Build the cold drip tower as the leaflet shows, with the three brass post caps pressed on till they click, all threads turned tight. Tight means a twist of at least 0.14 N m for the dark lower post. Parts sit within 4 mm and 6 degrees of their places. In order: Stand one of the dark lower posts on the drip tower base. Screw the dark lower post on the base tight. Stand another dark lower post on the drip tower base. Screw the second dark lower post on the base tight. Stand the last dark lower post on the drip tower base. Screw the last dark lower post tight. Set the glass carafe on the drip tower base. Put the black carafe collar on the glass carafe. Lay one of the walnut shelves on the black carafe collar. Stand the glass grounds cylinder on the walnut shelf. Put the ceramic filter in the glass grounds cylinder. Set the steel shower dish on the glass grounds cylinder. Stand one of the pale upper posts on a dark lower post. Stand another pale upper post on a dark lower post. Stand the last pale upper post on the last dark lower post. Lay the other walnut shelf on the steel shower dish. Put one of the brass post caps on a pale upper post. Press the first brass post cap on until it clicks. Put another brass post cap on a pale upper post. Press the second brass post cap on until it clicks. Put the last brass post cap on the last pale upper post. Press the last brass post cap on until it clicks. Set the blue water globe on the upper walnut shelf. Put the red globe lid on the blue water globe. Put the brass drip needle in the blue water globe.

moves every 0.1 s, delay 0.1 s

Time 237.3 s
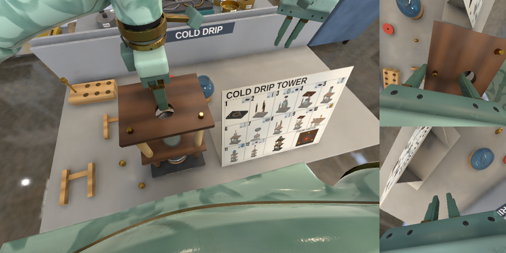C561 R567571360499600500407499535019e613520304 L481568311500600500524500403086e413531294

hold
L500499499
L500492499
L500482500
L495476503
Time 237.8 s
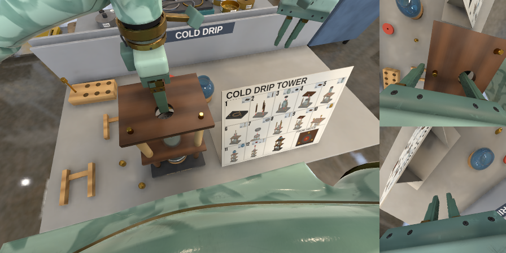C561 R567571360499600500407499535019e613520304 L481566311500600500524500403086e413529294

L487476506500501500460
L471482512500508500460
L454490516500517500475
L443500512500522499500
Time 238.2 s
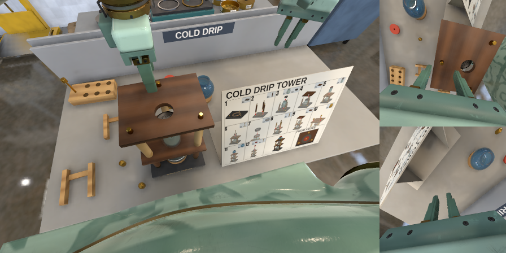C561 R567571360499600500407499535019e612520304 L472557315500600500515500401046e404522289

L439508503500524500500
L444520490501525500500
L452531477501525500500
L463541470500525501500
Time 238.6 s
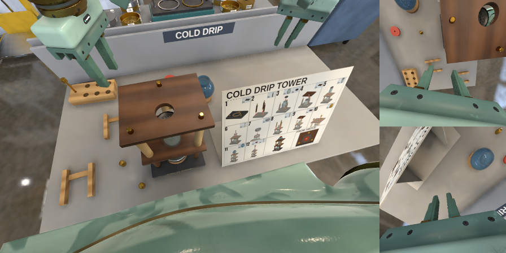C561 R567571360499600500407499535019e613520304 L448564314501600501479501402043e384525275

L472547467500525501500
L481552467500525501500
L487555468500525500500
L491557472500525500500
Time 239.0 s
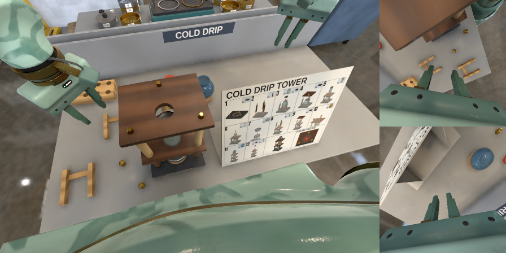C561 R567571360499600500407499535019e613520304 L436585300500600501444501417043e373536261

L494559475500525500500
L496560478500524500500
L497560481500524500500
L498556486500521500500
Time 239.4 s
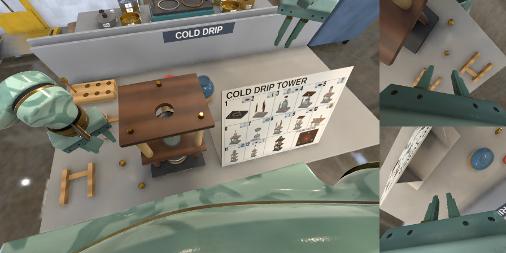C561 R567571360499600500407499536019e613520304 L434611290501600500418501443043e371548254

L499550491501516500500
L500538495501510500500
L500526497
L500514499
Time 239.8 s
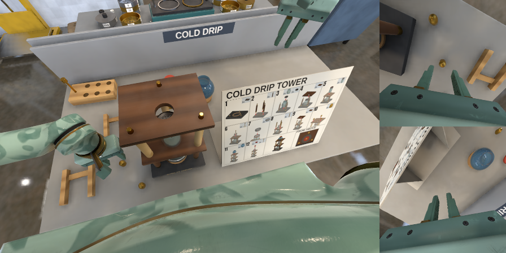C561 R567571360499600500407499535019e613520304 L434631286501600500408501462043e372556253

hold
hold
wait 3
L500499501
hold
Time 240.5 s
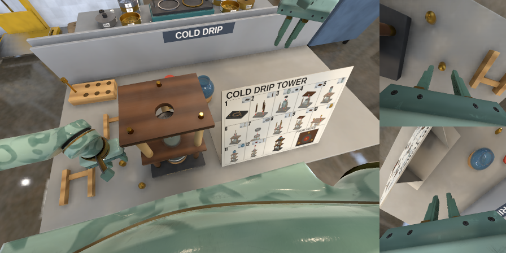C561 R567571360499600500407499535019e613520304 L434633286501600501408501461043e373556253

hold
L500506500
L501512500
L501515500
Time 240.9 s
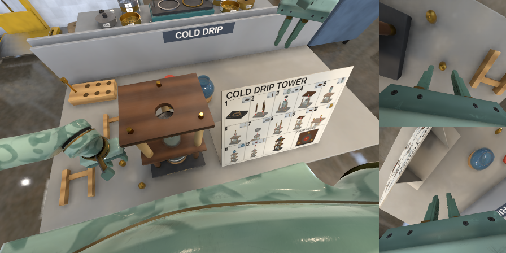C561 R567571360499600500407499535019e613520304 L434635287501600501408501461043e373558253

L500515500
L500514499
L500510499501500500460
L500505500501500501460
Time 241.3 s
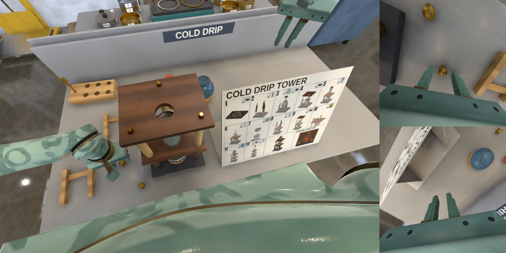C561 R567571360499600500407499535019e613520304 L434641287501600501408501461042e374561253

L500501500500500500471
L500501500
L500499500500500500500
L500489500
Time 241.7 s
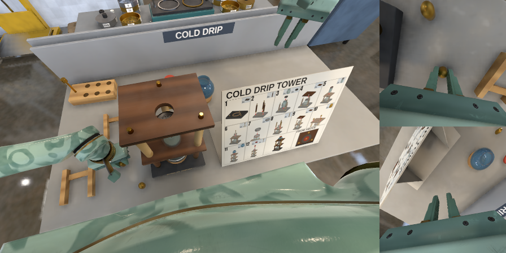C561 R567571360499600500407499535019e613520304 L434642287501600501408501461021e374561253

L500474500
L501458500500502500500
L502445499500504500500e493470504
L504438500499505500500e494466506
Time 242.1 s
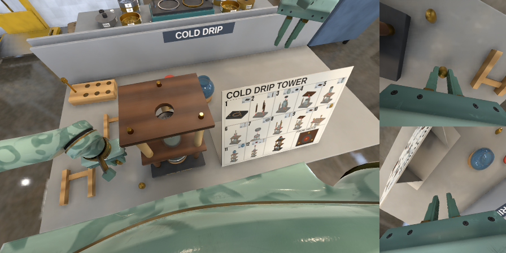C561 R567571360499600500407499535019e613520304 L434628287501600502407501463021e372552254

L506435500499507500500e497466507
L508434500499508500500e499466509
L510435500499508500500e502466511
L513435500499508500500
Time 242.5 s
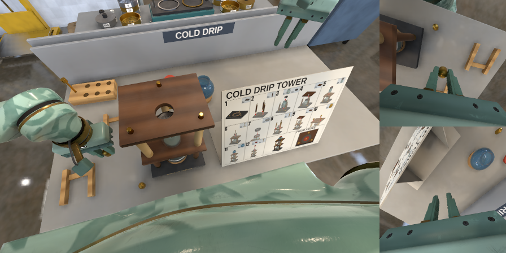C561 R567571360499600500407499536019e613520304 L437601287501600501404501473021e371538257

L516436501500508500500
L519437501500508500500
L523438501499508500500
L529440502499508500500
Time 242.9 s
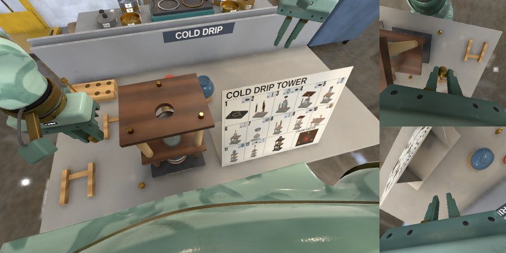C561 R567571360499600500407499536019e613520304 L444574288500600502401501484021e377523265

L535444503499508500500
L544451503500508500500
L551461504500508499500
L559475505500508499500
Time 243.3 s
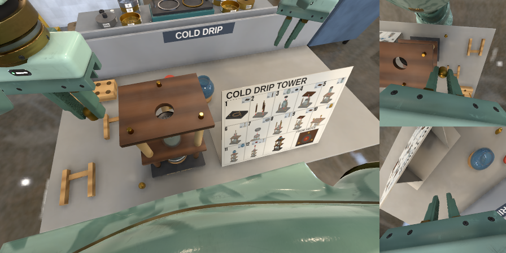C561 R567571360499600500407499535019e613520304 L460552289500600501400500496021e393509277

L564488505500508499500
L565501505500508499500
L564510505500508499500
L557516504500506499500
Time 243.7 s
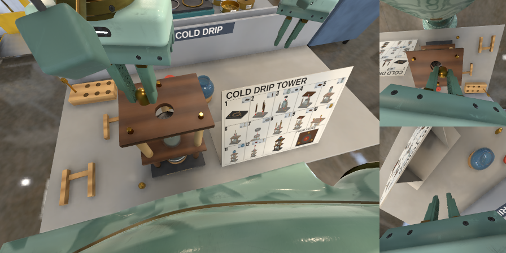C561 R567571360499600500407499536019e612520304 L486548291500600500400500508021e418505290

L547518503500504499500
L530518502
L515515501
L505509500
